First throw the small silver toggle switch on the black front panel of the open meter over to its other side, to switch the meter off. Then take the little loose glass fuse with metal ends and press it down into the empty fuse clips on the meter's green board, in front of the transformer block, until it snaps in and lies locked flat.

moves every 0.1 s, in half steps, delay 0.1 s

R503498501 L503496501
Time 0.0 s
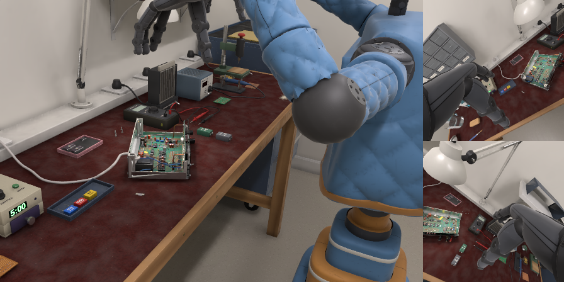C525 R508541549501600500409501543096t517487622i529606624m506607625r482607621e573517601 L486543442500600500591500458096t517513622i529394623m506393625r482393621e540544382

Lm500502500
Lm500519499r501511502
Lm500544486r504542495
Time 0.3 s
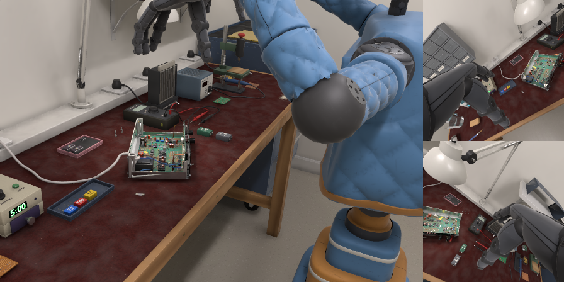C525 R508541549501600500409501543096t517487622i529606624m506607625r482607621e573517601 L485543442500600500591500458096t517513622i529394623m506399625r482396622e540544382

Li500501500m500555464r505563468
Lm500541458r503550450
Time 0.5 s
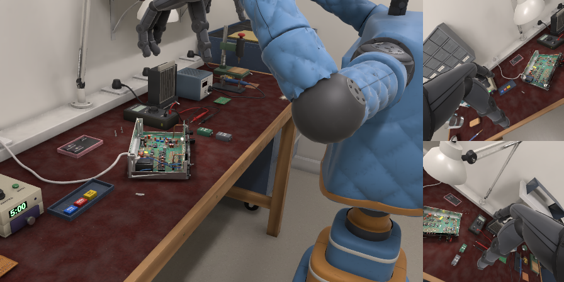C525 R508541549501600500409501543096t517487622i529606624m506607625r482607621e573517601 L485543442500600500591500458080t517513622i529395624m506439609r486438613e540544382

Lm500517470r501523457
Lm500504487
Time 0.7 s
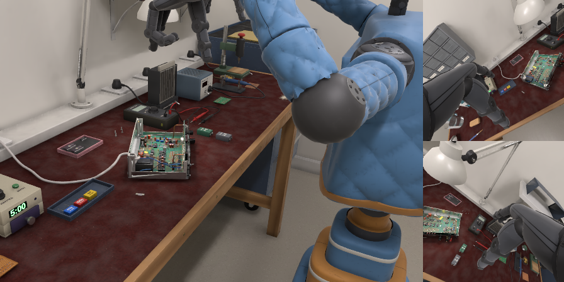C525 R508541549501600500409501543096t517487622i529606624m506607625r482607621e573517601 L485543442500600500591500458071t517513622i529395624m506456582r487460576e540544382

Lm500501494r500501493
Li500501501m500500495r500499495
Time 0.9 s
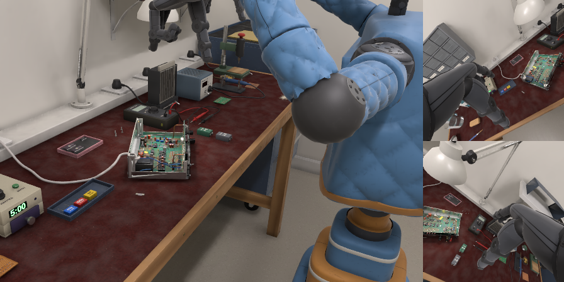C525 R508541549501600500409501543096t517487622i529606624m506607625r482607621e573517601 L485543442500600500591500458071t517513622i529395624m506456578r487461570e540544382

L502508508501498502500t500494502i499511502
L497524521500496504500t500489502i498516502
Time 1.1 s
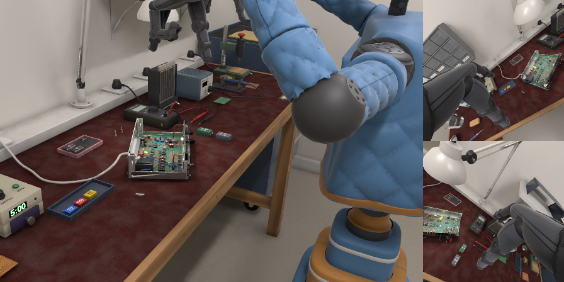C525 R508541549501600500409501543096t517487622i529606624m506607625r482607621e573517601 L485544442500600500591500458068t517512622i529398625m506456575r487460567e541544381

L490544534501494506500t500488501i499513500
L484560544502492508500t500488500i499509499
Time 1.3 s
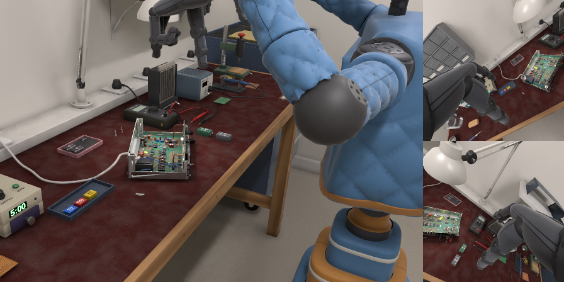C525 R508541549501600500409501543096t517487622i529606624m506607625r482607621e573517601 L484549446498600500592502460053t517503624i527410625m506456575r487460567e541545381

L483568551502490508500t500490500i500503500
L485572555503488510500t500499500i500502500
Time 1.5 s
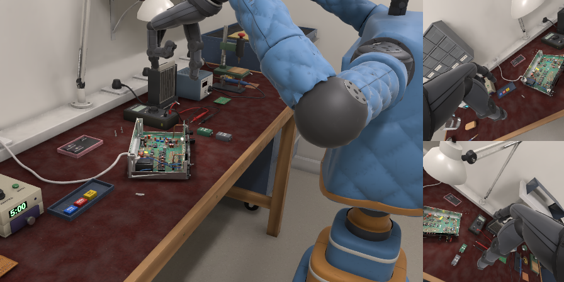C525 R508541549501600500410501543096t517487622i529606624m506607625r482607621e573517601 L482555450495600501593505463047t517498624i527413625m506456575r487460567e541545381

L488576556502488513500t500490500i499512499m500500499r500500499
L491576554502486513500t500498500i500502500m500501500r500500501
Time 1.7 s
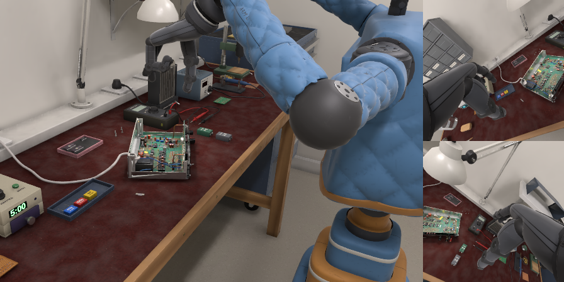C525 R508541549501600500410501543096t517487622i529606624m506607625r482607621e573517601 L480566457490600501594509468042t517495624i527417625m506456574r487460566e539547382

L499576555502486513500t500497500i500499500r500500501
L506578555503484514500m500500501
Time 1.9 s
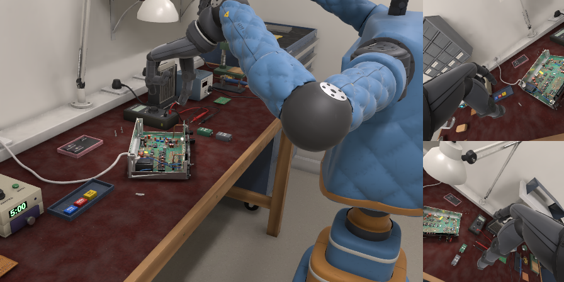C525 R508541549501600500410501543096t517487622i529606624m506607625r482607621e573517601 L479575463486599501596514474038t517492624i527417625m506457575r487460567e536549384

L514578554504482516500
L521578550502482517500r500500499
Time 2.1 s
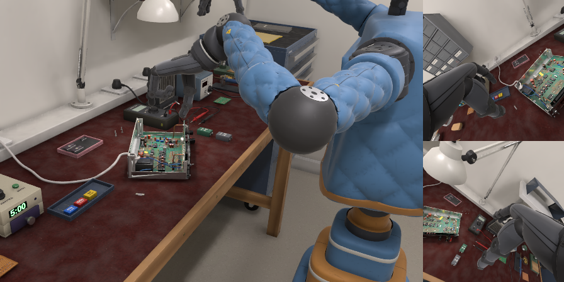C525 R508541549501600500410501543096t517487622i529606624m506607625r482607621e573517601 L480584469480598501596520481039t517491624i527416625m506456575r487460567e532552388

L528578551502480517500e448540549
L534576550503480519500
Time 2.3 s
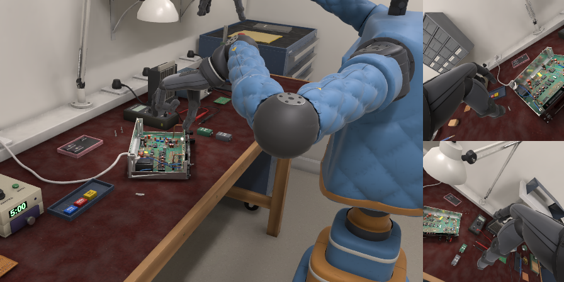C525 R508541549501600500410501543096t517487622i529606624m506607625r482607621e573517601 L482593475474597500596526488039t517492624i527416625m506456575r487460567e526557393

L535570547503480519500
L536570544505480518500
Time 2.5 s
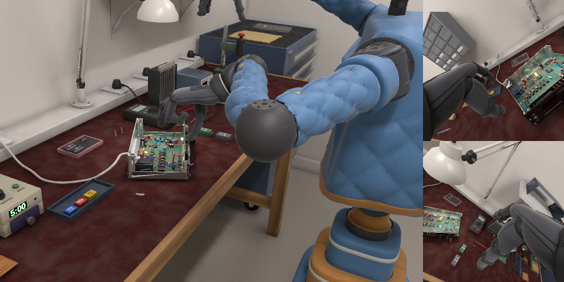C525 R508541549501600500410501543096t517487622i529606624m506607625r482607621e573517601 L486601480467594499594533496039t517492624i527416625m506456575r487460566e521564401

L531558538503484514500
L522544529501488511500
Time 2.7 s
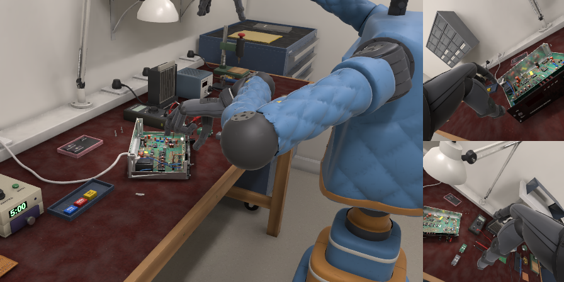C525 R508541549501600500409501543096t517487622i529606624m506607625r482607621e573517601 L489608484462592498592538502039t517492624i527416625m506456575r487460566e518572408

L514524520501492506500
L508508507
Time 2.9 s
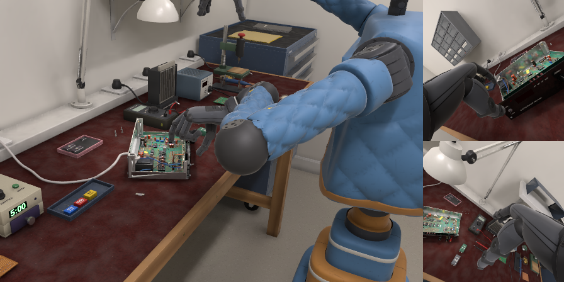C525 R508541549501600500410501543096t517487622i529606624m506607625r482607621e573517601 L491612486460591498591541506039t517492624i527416625m506456575r487460566e516576412

hold
hold
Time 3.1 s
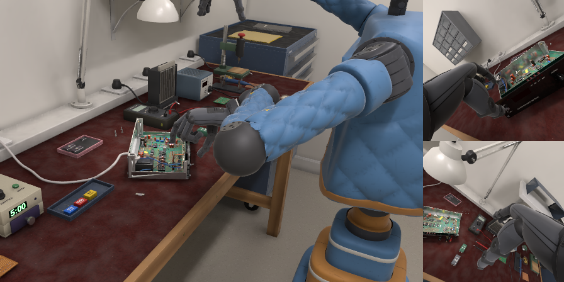C525 R508541549501600500410501543096t517487622i529606624m506607625r482607621e573517601 L491612487460591498591541506039t517492624i527416625m506456575r487460566e516576413

hold
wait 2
L503494501
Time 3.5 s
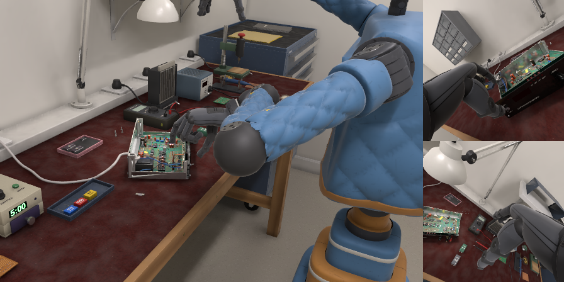C525 R508541549501600500409501543096t517487622i529606624m506607625r482607621e573517601 L491612486460591497591540506039t517492624i527416625m506456575r487460566e516576413

hold
hold
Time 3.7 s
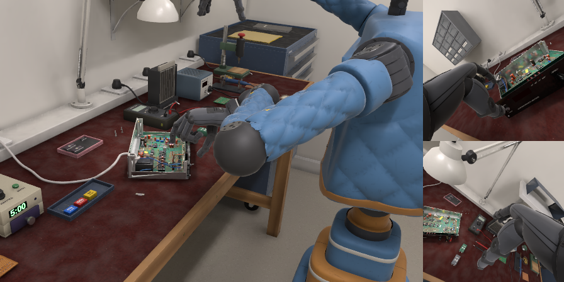C525 R508541549501600500410501543096t517487622i529606624m506607625r482607621e573517601 L491612486460591497591540506039t517492624i527416625m506456575r487460566e516576413

L501498502
L494508501499500503500
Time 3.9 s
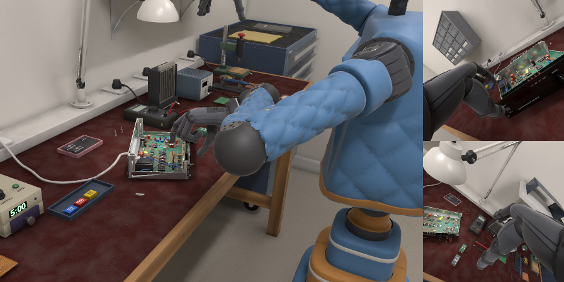C525 R508541549501600500410501543096t517487622i529606624m506607625r482607621e573517601 L491612487460591497591540506039t517492624i527416625m506456575r487460566e516576413

L487518500
L490522498
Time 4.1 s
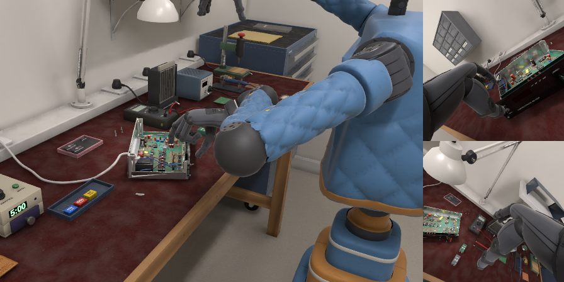C525 R508541549501600500410501543096t517487622i529606624m506607625r482607621e573517601 L489614487459591497591541506039t517492624i527416625m506456575r487460566e517576412

L496520500
L500516500
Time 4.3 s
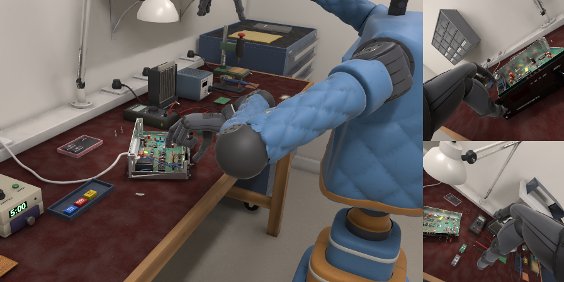C525 R508541549501600500410501543096t517487622i529606624m506607625r482607621e573517601 L488617486459591497591541506039t517492624i527416625m506456575r487460566e517577412

L503512501
L503508501
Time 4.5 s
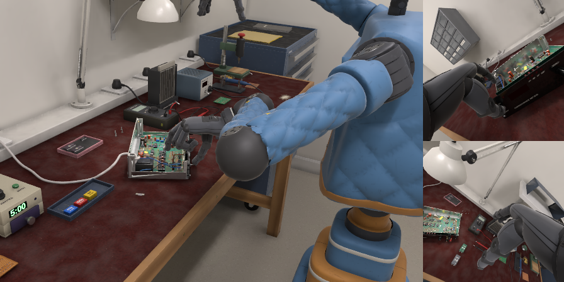C525 R508541549501600500409501543096t517487622i529606624m506607625r482607621e573517601 L488618486459591497591541506039t517492624i527416625m506456575r487460566e518578412

hold
hold
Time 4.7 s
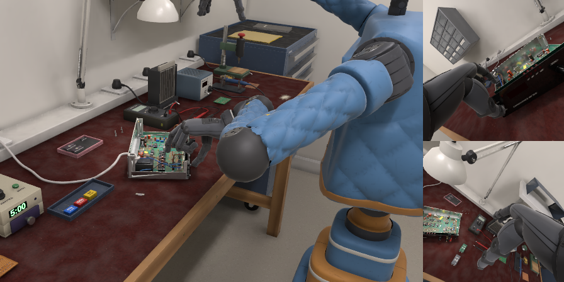C525 R508541549501600500409501543096t517487622i529606624m506607625r482607621e573517601 L488619486459591497591541506039t517492624i527416625m506456575r487460566e518578412

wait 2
L512478501i500503500e493488504
L519458497501500497500t500494500i499509500
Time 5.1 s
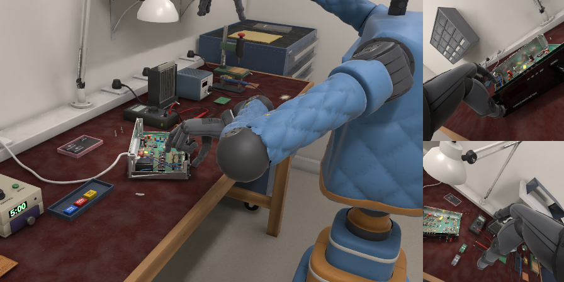C525 R508541549501600500409501543096t517487622i529606624m506607625r482607621e573517601 L488618486459591497591541506039t517492624i527416625m506456575r487460566e517577412

L506444481501498488500t500490500i499512500
L485442463501500479500t500491500i499511500
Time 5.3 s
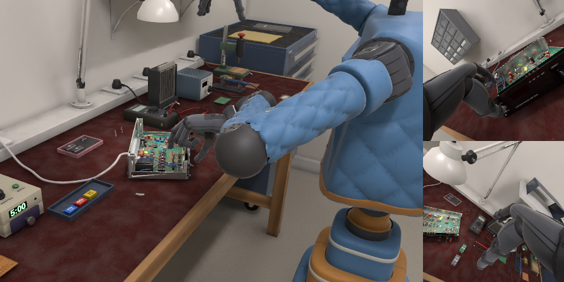C525 R508541549501600500409501543096t517487622i529606624m506607625r482607621e573517601 L490613486461592498592539506033t517489624i526422625m506456575r487460566e517574410

L458464440502500472500t500492500i500505500
L439492424502500470500t500501500i500501500
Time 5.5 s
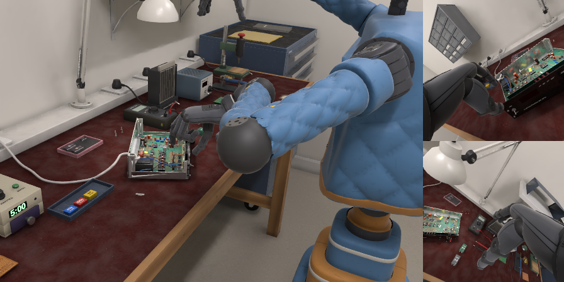C525 R508541549501600500409501543096t517487622i529606624m506607625r482607621e573517601 L488609482467594498594533506025t517484624i526428625m506456575r487460566e518570407

L431508418502500470500t500493499i499511498m500500498r500500499
L433518422503500471500t500499500i500502500m500500499r500500501
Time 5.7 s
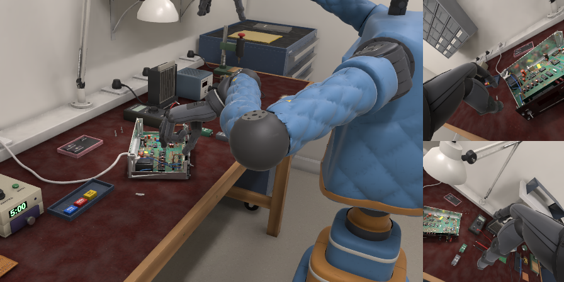C525 R508541549501600500410501543096t517487622i529606624m506607625r482607621e573517601 L480608471481598498598519507023t517482624i526429625m506456575r487460566e526562394

L443534437503500476500t500498500r500500501
L458550452501500484500t501487498i500508498m500500499r500500499
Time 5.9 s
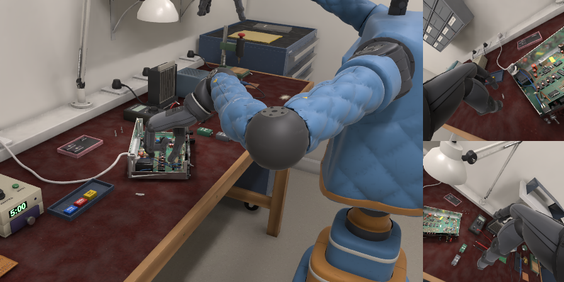C525 R508541549501600500410501543096t517487622i529606624m506607625r482607621e573517601 L472611463492600499599508507017t517479624i525434624m506456574r487460567e529560391

L475550468500500491500t500497500i500498500m500500501r500500499
L487540480500500496500r500500501
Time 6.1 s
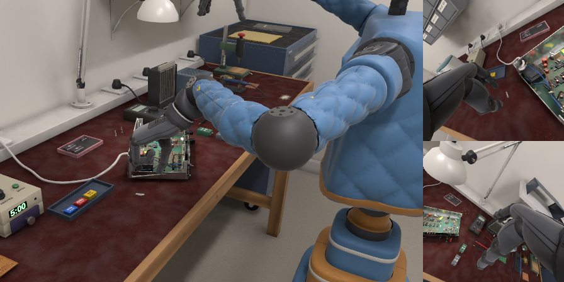C525 R508541549501600500409501543096t517487622i529606624m506607625r482607621e573517601 L469616460497600500600503507015t517476623i525434624m506456574r487460567e530560390

R505496502 L495520491r500500501
hold
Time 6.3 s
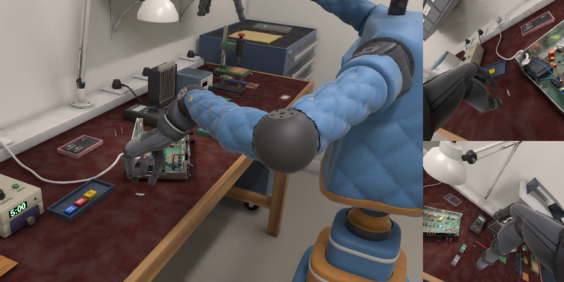C525 R508541549501600500409501543096t517487622i529606624m506607625r482607621e573517601 L467622457500600500600500506014t517475624i525432624m506456575r487460567e530561390

Lt500501500
L503496501
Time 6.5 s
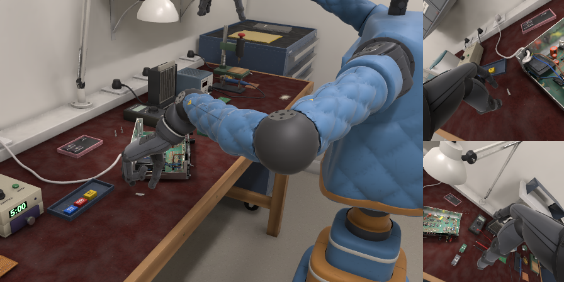C525 R508541549501600500409501543096t517487622i529606624m506607625r482607621e573517601 L467622457500600500600501506016t517476624i526431625m506456575r487460567e530561390

L501498502
L498508510
L496518518e482510518
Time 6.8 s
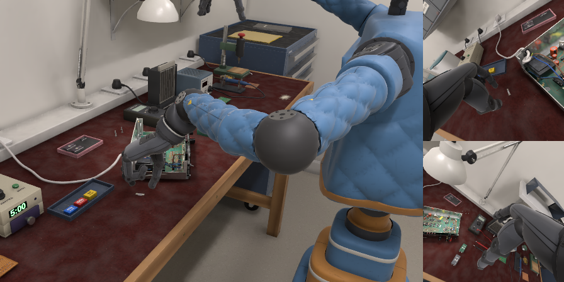C525 R508541549501600500410501543096t517487622i529606624m506607625r482607621e573517601 L467622457499600500600501507016t517476624i526431625m506456575r487460567e530562391

L495522521e482512518
L494520519e484512517
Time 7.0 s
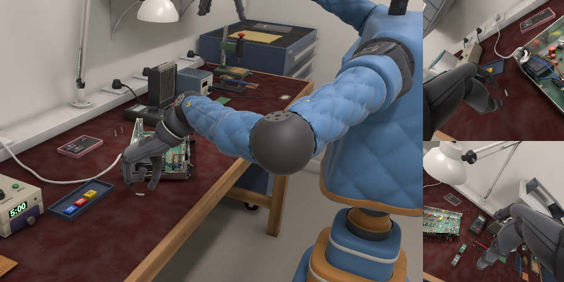C525 R508541549501600500410501543096t517487622i529606624m506607625r482607621e573517601 L466625459499600500600501506016t517476624i526431625m506456575r487460567e528563393

L497518513
L501512506
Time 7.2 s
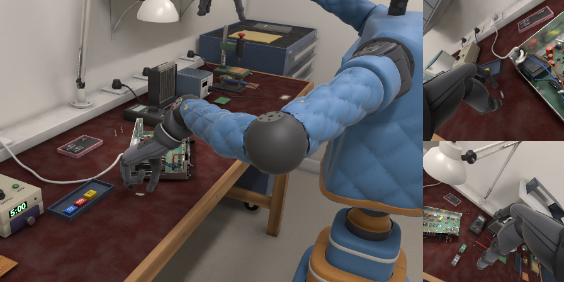C525 R508541549501600500410501543096t517487622i529606624m506607625r482607621e573517601 L465628461499600500600501507016t517476624i526431625m506456575r487460567e526564394

L503510501502500499500
L503508501
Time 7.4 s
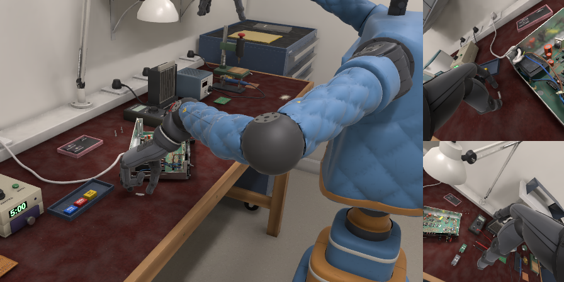C525 R508541549501600500410501543096t517487622i529606624m506607625r482607621e573517601 L465629461500600500600500507016t517476624i526431625m506456575r487460567e526564394

hold
hold
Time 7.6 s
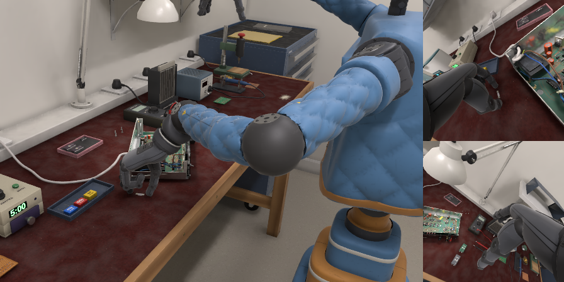C525 R508541549501600500410501543096t517487622i529606624m506607625r482607621e573517601 L465630461500600501600500507016t517476624i526431625m506456575r487460567e526565394

L504494503498496501500t500497500i500502500
L505492502498494501500t500495500i500504500
